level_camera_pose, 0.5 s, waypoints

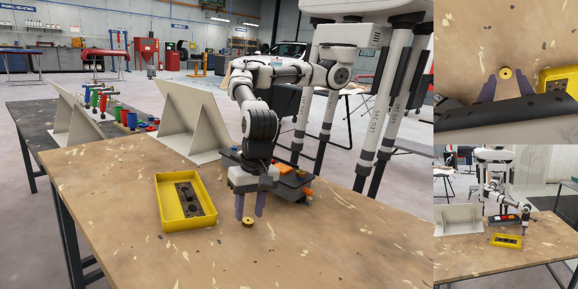R 101 373 524, 0 100 0, -94 0 -34, 42. Base. Camera 407, 2 36 93, 100 -6 0
R525593381500600500406500466042 B500500500

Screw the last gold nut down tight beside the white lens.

R525598381500600500406500466021
